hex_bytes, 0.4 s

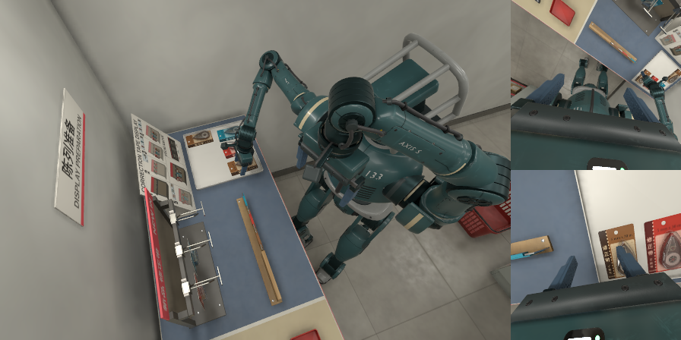R -83 1022 694, -20 98 -8, -34 1 94, 72. L 133 483 290, 0 100 0, -64 0 77, 110. Base. Camera 1106, -1 84 55, 100 1 0

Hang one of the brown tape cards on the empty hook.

588AAB8187E95C47D0579800800800800800800000800800800
